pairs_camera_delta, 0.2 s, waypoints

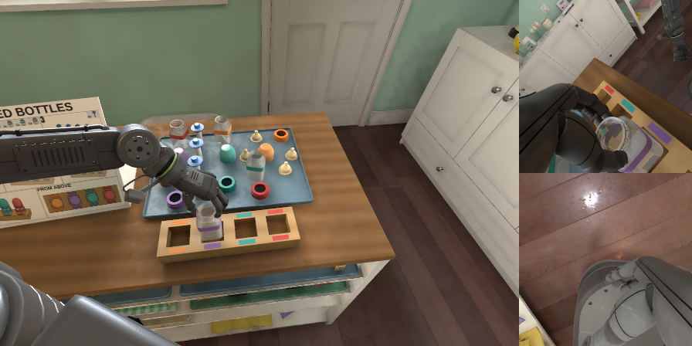R 273 681 683, -46 -14 88, 22 94 27, 81, tips 13 -10 103, 18 89 104, 3 90 105, -11 90 102, -24 88 86. L -116 83 560, 0 67 74, -100 -5 5, 36, tips 13 -13 104, 20 -62 105, 5 -62 105, -8 -35 47, -18 -35 42. Base. Head 22 48. Camera 1365, 0 -67 -74

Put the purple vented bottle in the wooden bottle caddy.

R: position x=+0 y=+0 z=+0 rotation rx=-0.2 ry=+0.3 rz=-0.2 thumb thumb_x=+0 thumb_y=+0 thumb_z=+0 index index_x=+0 index_y=+0 index_z=+0 | L: position x=+1 y=+18 z=+21 rotation rx=-0.1 ry=-0.1 rz=+0.0 grip=-14 thumb thumb_x=+0 thumb_y=-19 thumb_z=-4 index index_x=-1 index_y=+9 index_z=-2 middle middle_x=+0 middle_y=+9 middle_z=-2 ring ring_x=+0 ring_y=+0 ring_z=+0 little little_x=+0 little_y=+0 little_z=+0 | base forward=+0 left=+0 turn_left=+0.0 | head pan=+0.1 tilt=+0.0
